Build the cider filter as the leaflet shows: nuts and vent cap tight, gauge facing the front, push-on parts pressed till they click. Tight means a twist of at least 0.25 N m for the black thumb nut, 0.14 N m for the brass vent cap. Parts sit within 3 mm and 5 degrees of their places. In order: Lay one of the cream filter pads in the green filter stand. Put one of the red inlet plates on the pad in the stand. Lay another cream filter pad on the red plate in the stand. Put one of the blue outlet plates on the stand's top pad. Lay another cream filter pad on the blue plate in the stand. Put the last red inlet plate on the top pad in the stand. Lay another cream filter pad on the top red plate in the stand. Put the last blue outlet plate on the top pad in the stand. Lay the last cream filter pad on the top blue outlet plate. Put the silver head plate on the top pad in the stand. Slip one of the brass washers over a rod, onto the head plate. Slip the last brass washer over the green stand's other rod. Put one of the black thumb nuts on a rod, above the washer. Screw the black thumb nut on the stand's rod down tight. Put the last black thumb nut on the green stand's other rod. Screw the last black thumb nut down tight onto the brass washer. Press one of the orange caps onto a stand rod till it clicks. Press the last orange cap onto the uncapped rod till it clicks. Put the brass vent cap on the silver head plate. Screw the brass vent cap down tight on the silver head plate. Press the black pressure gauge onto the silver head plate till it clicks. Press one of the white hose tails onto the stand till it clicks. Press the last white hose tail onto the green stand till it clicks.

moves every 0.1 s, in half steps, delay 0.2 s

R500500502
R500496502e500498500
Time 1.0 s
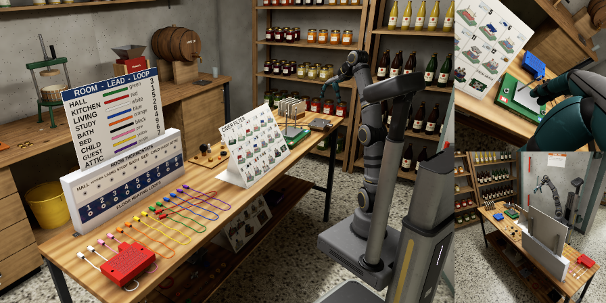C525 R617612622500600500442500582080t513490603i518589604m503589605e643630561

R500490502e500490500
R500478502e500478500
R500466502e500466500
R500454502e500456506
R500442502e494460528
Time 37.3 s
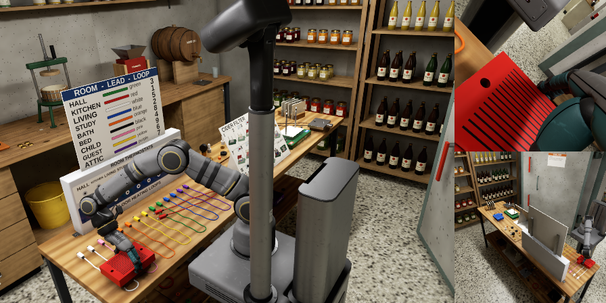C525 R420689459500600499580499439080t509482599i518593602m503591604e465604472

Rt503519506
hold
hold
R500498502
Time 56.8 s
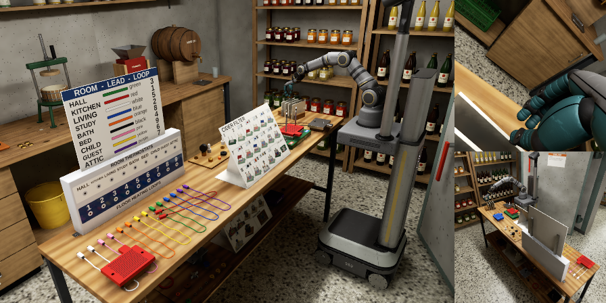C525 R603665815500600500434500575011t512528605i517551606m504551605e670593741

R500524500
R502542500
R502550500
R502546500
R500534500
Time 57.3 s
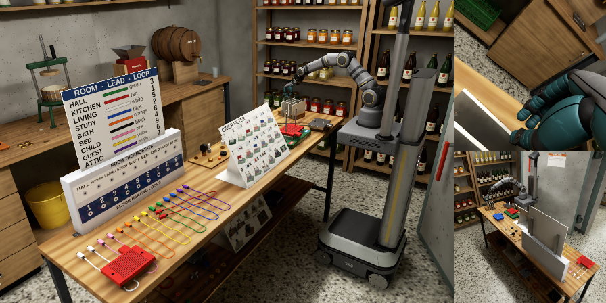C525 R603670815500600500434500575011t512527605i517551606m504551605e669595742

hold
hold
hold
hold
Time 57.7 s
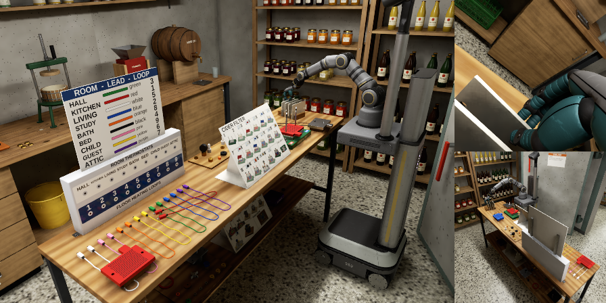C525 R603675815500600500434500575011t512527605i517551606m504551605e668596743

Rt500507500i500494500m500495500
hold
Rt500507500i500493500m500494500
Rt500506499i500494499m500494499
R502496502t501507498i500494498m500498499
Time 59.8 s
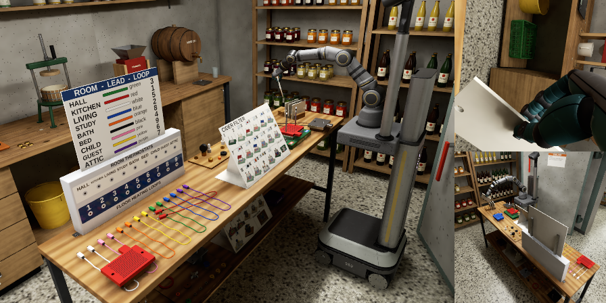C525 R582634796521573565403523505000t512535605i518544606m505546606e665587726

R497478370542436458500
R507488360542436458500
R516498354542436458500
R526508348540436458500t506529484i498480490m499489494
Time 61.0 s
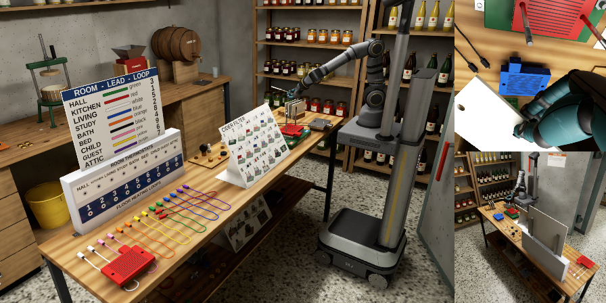C525 R592638724450512586471591470000t512535604i518545606m503546606e690572701

R539562416538442462500
R531556438530452468500
R520546460522464476500
R512530480512478486500
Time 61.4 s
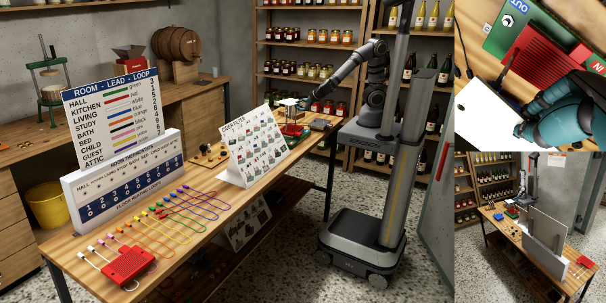C525 R599648707425508566500599488000t512535604i518545606m503546605e691572699

R504516494506490492500
hold
R500500502
hold
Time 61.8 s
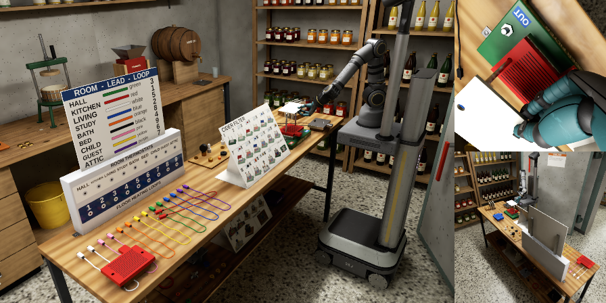C525 R600652704420509559508600495000t512535604i518545606m503546605e690572699

hold
hold
hold
R500500504
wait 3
R500500504498500502500
R500502504496500504500
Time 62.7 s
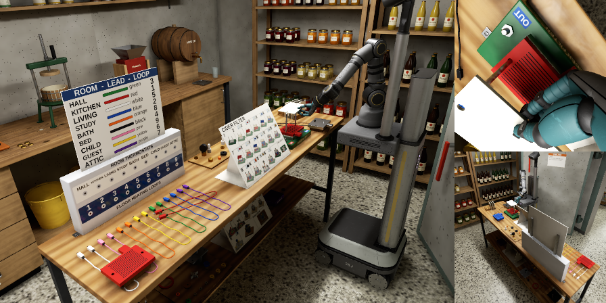C525 R600652704420509559508600495000t512535604i518545606m503546605e690572699

R498508504492500506500
R498512502492500506500
R498516502492500506500
R500516502
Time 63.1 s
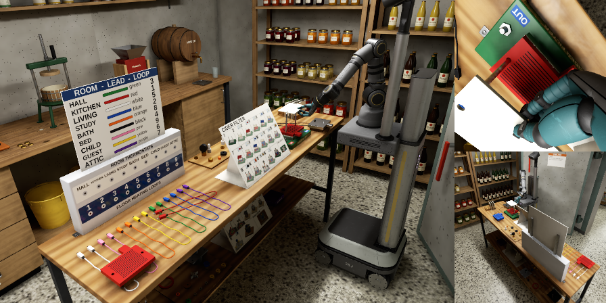C525 R600653705419509559505599491000t512535604i518545606m503546605e690572699

R500514504
hold
R500504502t506528485i498478489m501488494
hold
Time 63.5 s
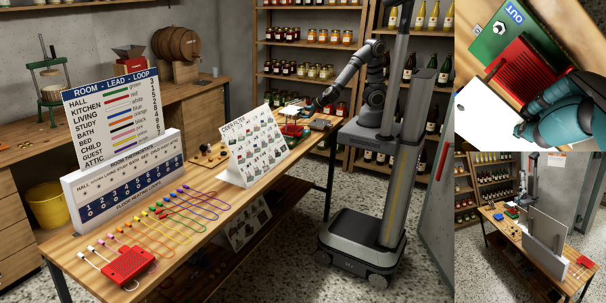C525 R600655705419509558504599489000t512535604i518545606m503546605e689572699

hold
hold
R500506504498500498500
R500516504496500494500
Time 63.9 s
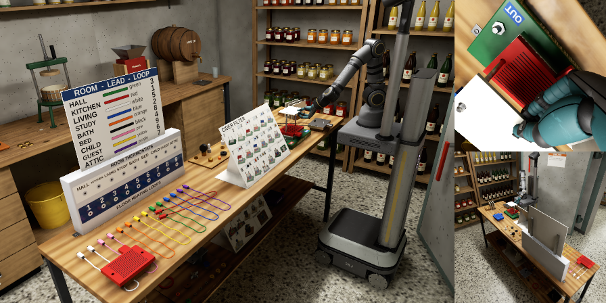C525 R600656705419509558504599489000t513535605i517545606m505545605e688572699

R498536504494502488500
R498554504490500484500
R498570504488500478500
R498576504486500476500
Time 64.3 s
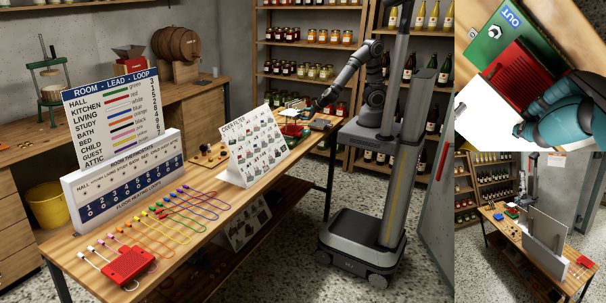C525 R600661705420515559509599487000t513535605i517545606m505545605e685573699

R498572504486500478500
R498562504488500482500
R498542504
R498524504496500494500
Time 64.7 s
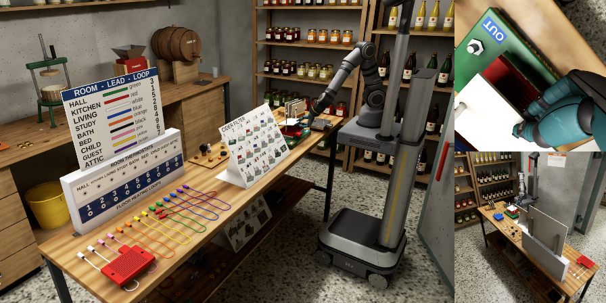C525 R599673705423529557521595479000t513535605i517545606m505545605e676575701

hold
hold
R500500502
hold
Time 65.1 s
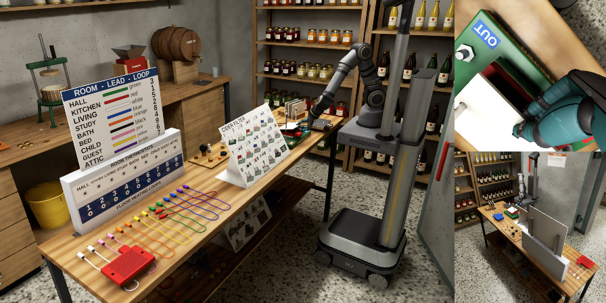C525 R599677705424532556524595478000t513535605i517545606m505545605e673576701

hold
R500502502t503522490i499483492m499492496
Rt501508498i500494498m500497499
R502500500t500499500i500501500m500501500
R508494496t500499500i499502500
R520488488t500499500i499502500m500502500
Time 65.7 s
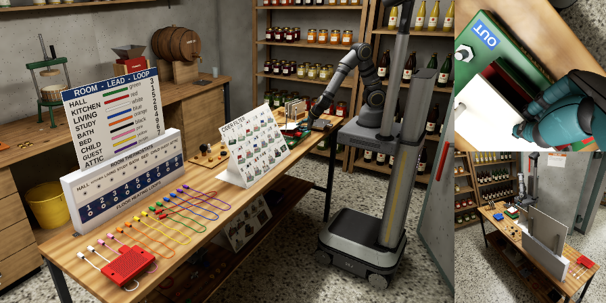C525 R599677705424532556524595478000t513533605i518545606m505546606e673577701

R532484478t500499499i499502499m501502499
R534484476t500498499i500503499m501503499
R526486480i500502500
R516492490i500502500m499500500
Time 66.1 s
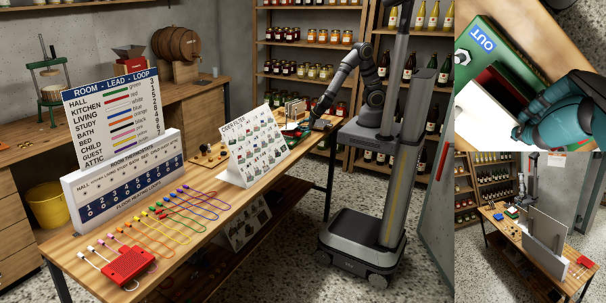C525 R603675702424532556524595478003t513532605i517547606m505548605e677575700

Ri501500500
Rm498499500
hold
hold
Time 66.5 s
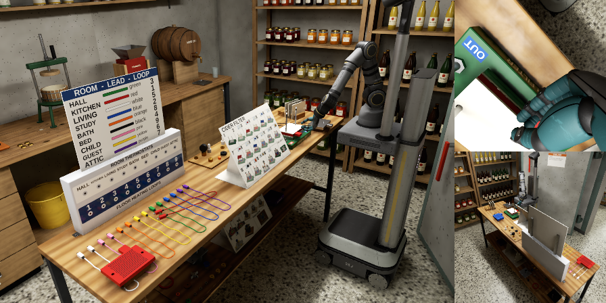C525 R606674700424532556524595478007t513530604i517549606m505549605e679574699

R504490502496504502500t500494500i500506500m500506500
R510478500492512504500t500488500i500511500m500512500
R516460500484526512500t500483500i500516500m500516500
R522446500476540518500t500481500i500518500m500518500
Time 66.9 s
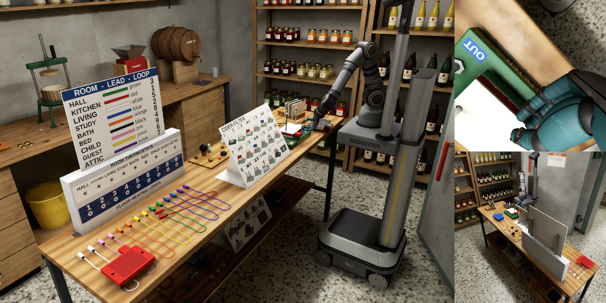C525 R606673700425533557523594476016t513525604i518554605m504554605e681574699

R522438504468556524500t500481500i500518500m500518500
R520434506464564526500t500481500i500518500m500518500
R512436512460570528500t500482499i500517499m500518500
R504438518460570530500t500482496i500518496m500518498
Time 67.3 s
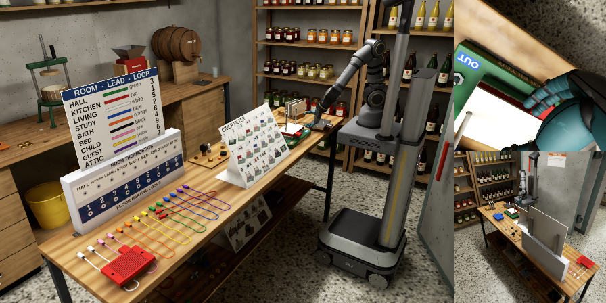C525 R610663701439535571502590457060t513503605i518576606m504576605e692571699

R494444526458570530500t500482493i500518492m500518494
R484448532458570530500t501482491i500517490m500516492
R472456540458570530500t499487492m500512492
R460464546460572530500t499493495
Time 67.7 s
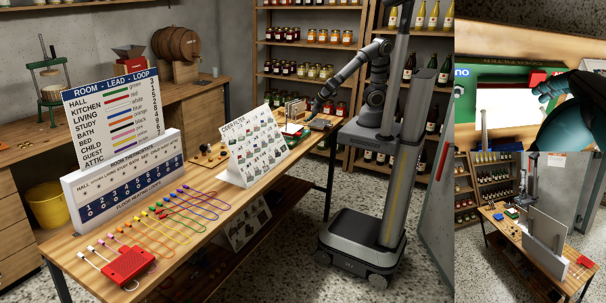C525 R611654704464546581467575443080t513481599i518597599m503597601e699571699

R445476553460570530500t500498498
R433486559460570530500
R419498567460570530500
R409510571460570530500
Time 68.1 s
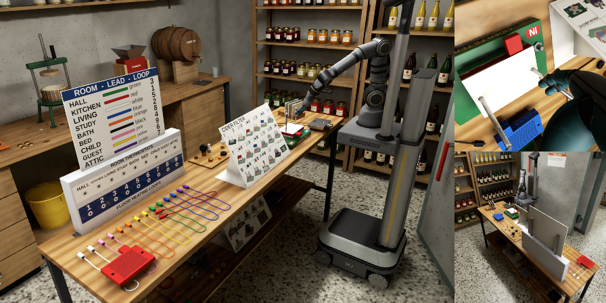C525 R603649712489562578432552449080t513475594i518604595m503604596e694571700

R397522577460570530500
R389532579460570530500
R381542581460570532500
R379550583460570532500
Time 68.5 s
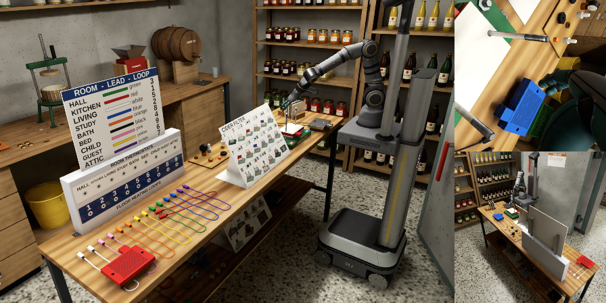C525 R587653723508579561408529473080t513475594i518604595m503604595e678575705

R377558581460568532500
R381564579460568532500
R387566571460568532500
R397566565462568532500
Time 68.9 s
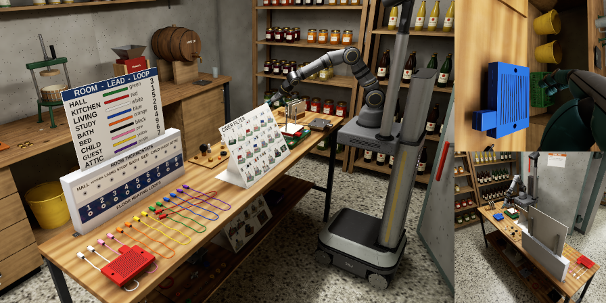C525 R567662735513593535401511509080t513475594i518604595m503604595e659586712

R413562555464566532500
R430556545468560528500
R452544529474546522500
R470530518482530516500
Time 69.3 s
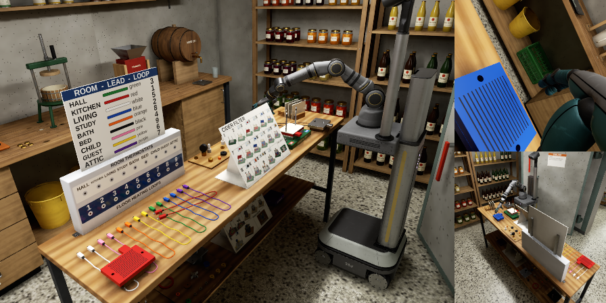C525 R551673744506599509411501546080t513475594i518604595m503604595e646602716

R486516508490516510500
hold
hold
hold
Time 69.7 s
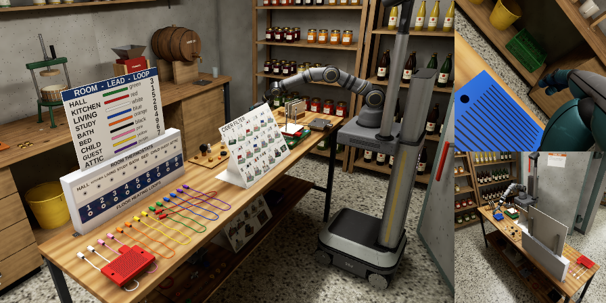C525 R546677746500600500419500558080t513475594i518604595m503604595e643608717

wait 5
R502508500t500505503i500495503m500496503
R502518500
R502536500i500496503m500496503
R502548502t500504502i500498501m500499500
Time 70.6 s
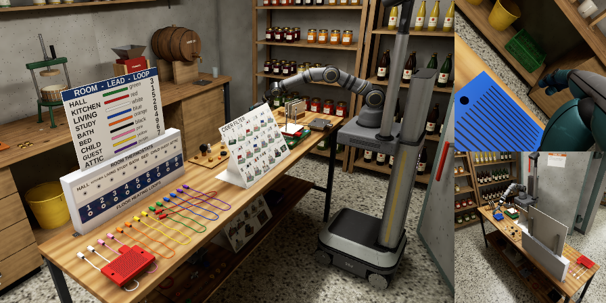C525 R546678746500600500419500558080t513476596i518602596m503603597e643608717

R502554502t500498499i500500501m500499501
R502550500t500500501i500499501
R500536500t500509504i500492503m500495502
R500522500t500502501i500499501m500500501
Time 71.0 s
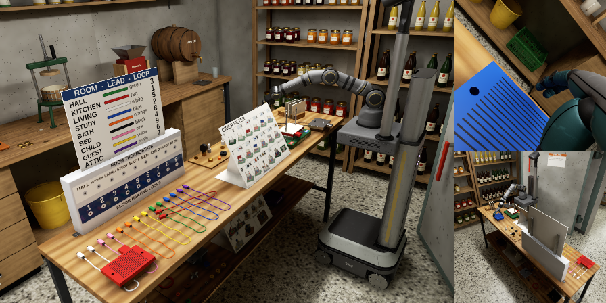C525 R546686746500600500419500558080t513479597i518599598m503600598e641612717

R500510502t500499499i500502499
Rt500496498i500504498
Rt500497499i500502499
hold
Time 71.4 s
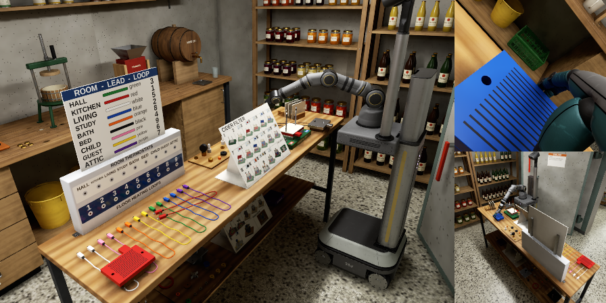C525 R546690746500600500419500558080t513481598i518598599m503600600e640613716

R502498500
Rt501498500i500494504m500493505
Rt501504503i500491505m500488504
Rt500512506i500490505m500487504
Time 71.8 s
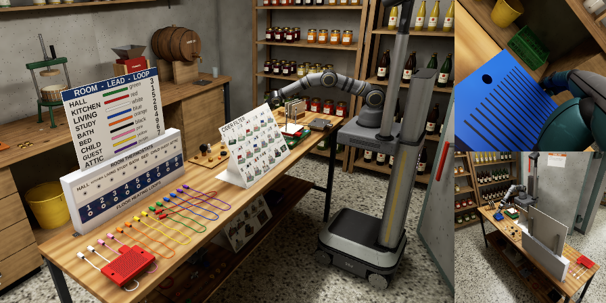C525 R546690746500600500419500558080t513478598i518599599m503599601e640613716

Rt498514505i500497502m500487502
Rt495520506i500487505m500485502
Rt493521505i500484505m500485501
Ri500483505
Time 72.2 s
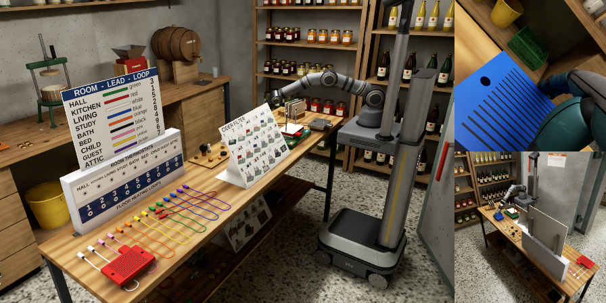C525 R546689746499600500419499558080t512481600i518596601m503592604e640613716

Rt497520506
Rt502520506i500488503m500486501
Rt504520506i499488503
Rt505520506i499489503
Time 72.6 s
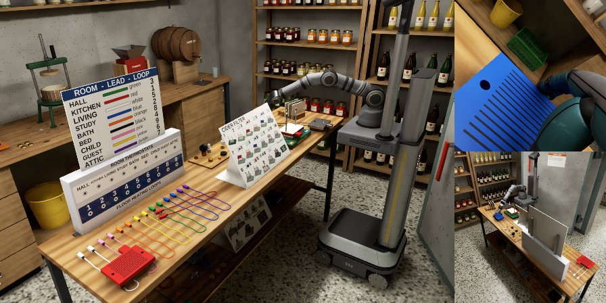C525 R546690746499600501419499558080t508481599i518592603m503590604e640613716

hold
hold
R502496502
R502488500
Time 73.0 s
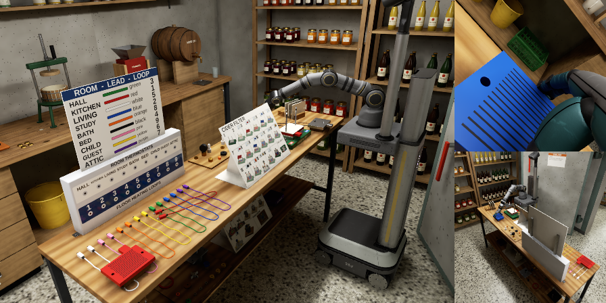C525 R546690746499600500419499558080t513482600i518593602m503591604e640613716

R504466496
R506436488
R516402474
R528378458
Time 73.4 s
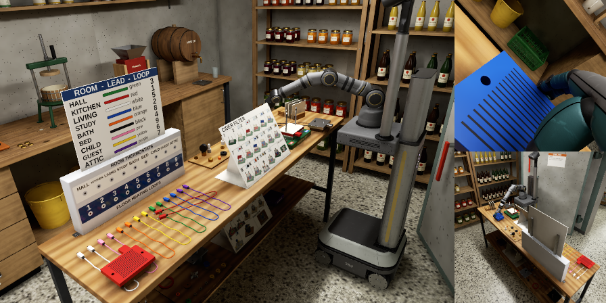C525 R547685745500600500419499558080t514482600i517593602m503591604e641610716

R547368442
R565370431
R583384419498502500500
R601398413
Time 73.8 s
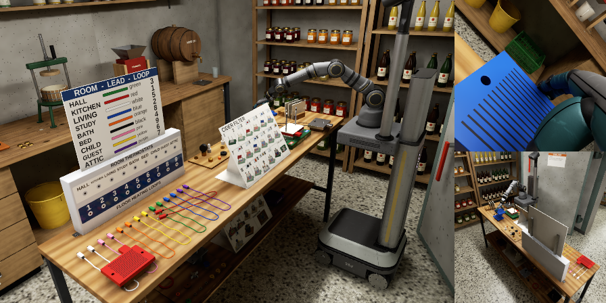C525 R553665737499600500419499558080t515482600i517593602m503591604e650594711

R615420411496502500500
R625440411496502500500
R627466417
R619486425496504500500
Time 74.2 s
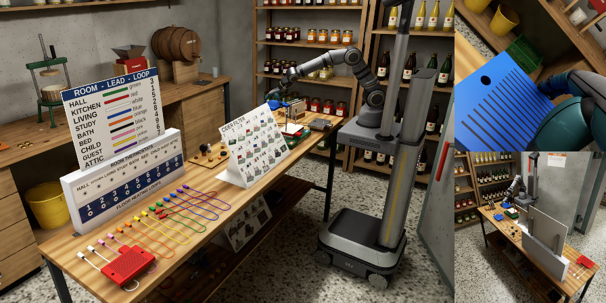C525 R571650722498600499419499559080t515482600i517593602m503591604e669578704

R595502445
R564508465
R534508482
hold
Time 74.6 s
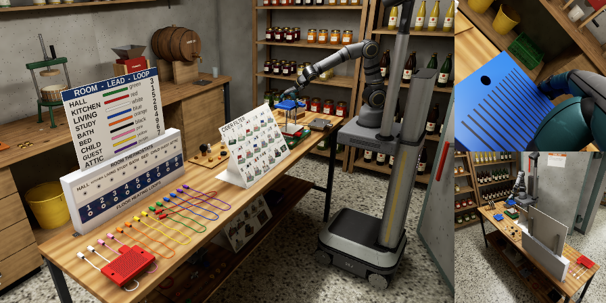C525 R588649711497600498420499560080t515482600i517593602m503591604e685573701

hold
R502500502
hold
hold
R500500502
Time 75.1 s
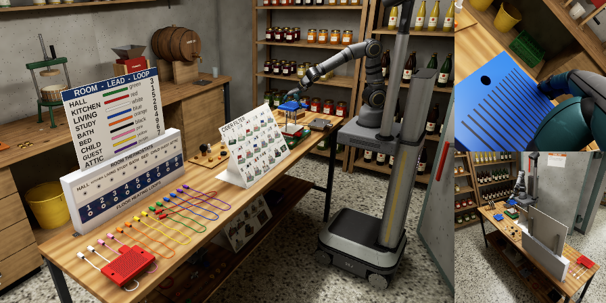C525 R590650710498600497420500560080t515482600i517593602m503591604e686572701

R500502502500498498500
R500506502502496498500
R500510504504496498500
R502516504504496498500
R502518502504496498500
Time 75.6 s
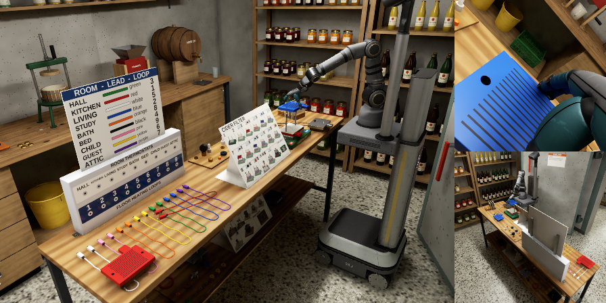C525 R590651710499600498419500559080t515482600i517593602m503591604e685572701

R502518502
R500516502
R500512502
hold
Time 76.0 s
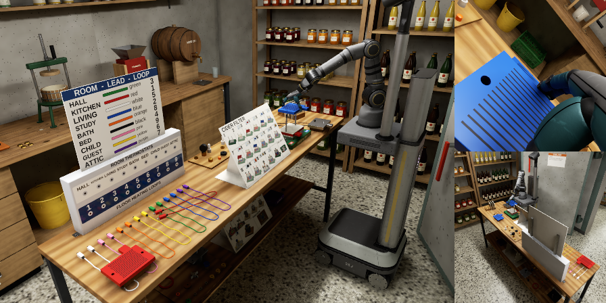C525 R590654711500600500418500558080t515482600i517593602m503591604e684573701

R500502502
hold
hold
hold
R502508502
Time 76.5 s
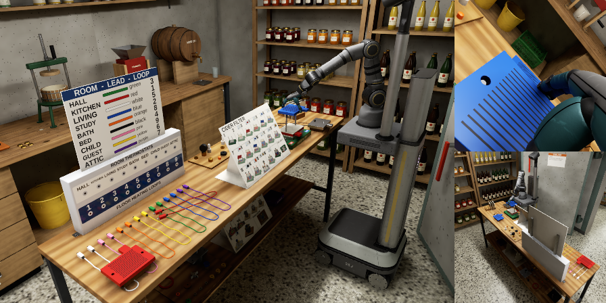C525 R590655711500600500418500558080t515482600i517593602m503591604e684573701

R502524502
R502550502
R500572502
R500590502
R500596500
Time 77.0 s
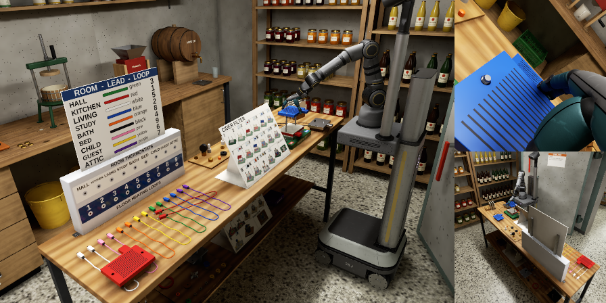C525 R590660711500600500418500558080t515482600i517593602m503591604e680574700

R502590500
R502574500502500502500
R502550502
R502528502e482510498
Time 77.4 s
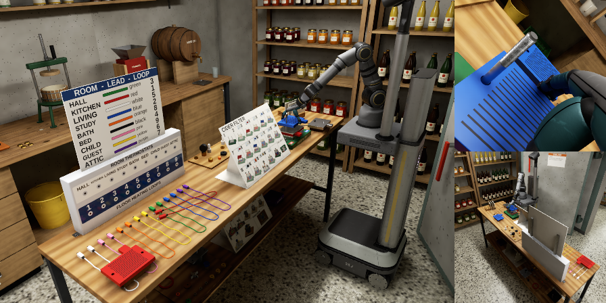C525 R590676711500600500418500558080t515482600i517593602m503591604e671578698

hold
hold
hold
R500500502
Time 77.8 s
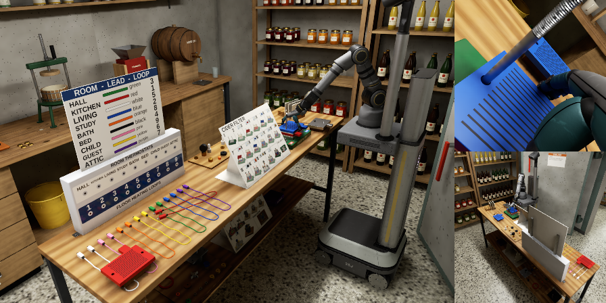C525 R590681711499600501418498558080t515482600i517593602m503591604e669579698

hold
Rt499514504i500491503m500489501
R500502502t500504502i500497501m500496501
Rt500499500i500501500m500501500
R500494502t500499499i500501499m500501499
R500482502t500499499i500501499m500502499
R500466502t499499498i500501498m500502498
R500454502t499496497i500505497m500506496
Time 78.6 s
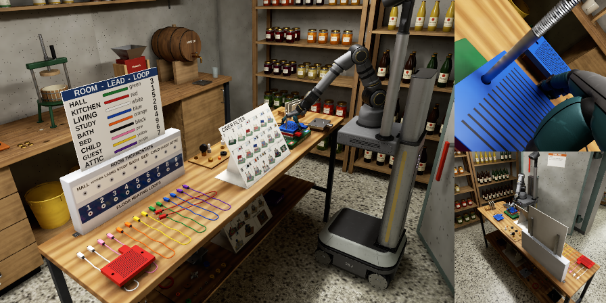C525 R590681711499600501418498558080t515480599i517595601m503593603e669579698

R500456502t500495496i500506496m500508495
R500466502t499497498i500505497
R500480500m500504498
hold
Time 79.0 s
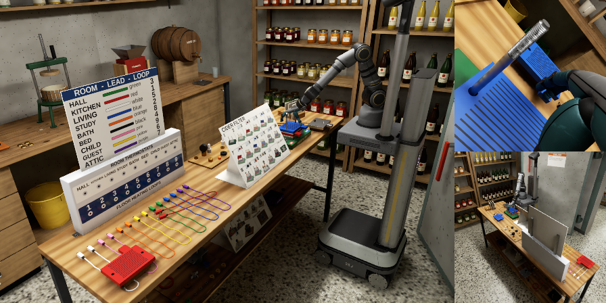C525 R590674711499600501418498558080t515476596i517600597m503599599e673577699

R502496502t499501500
Rm501501500
hold
R500498502t500502502i500498502m500497502
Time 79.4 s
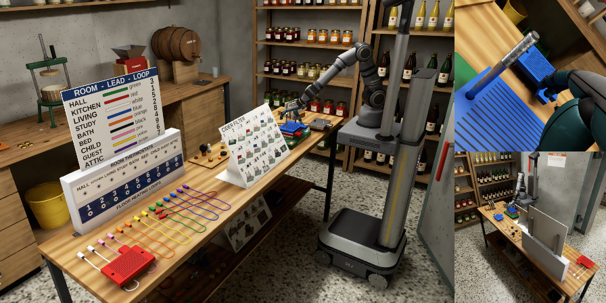C525 R590672711499600501418498558080t513476596i518601596m503602598e675576700

R500486506t500508505i500492505m500491505
R502468514t500512507i500488507m500487507
R504436532i500487507m500488506
R507412554t500508504i500489505m500489503
R511400586t500507503i500489503m500489501
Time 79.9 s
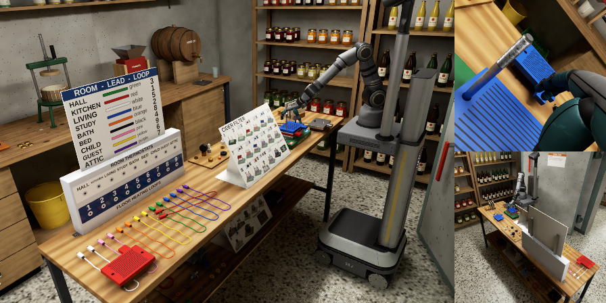C525 R590670712499600501418498558080t513485601i517593602m503593603e677575701

R517406614t500511502i500490501m500488500
R523424638498502500500t500511501i500489500m500488500
R526444652496502502500t500511500i500490499m500488500
R530466660492504506500t500504500i500490500m500488500
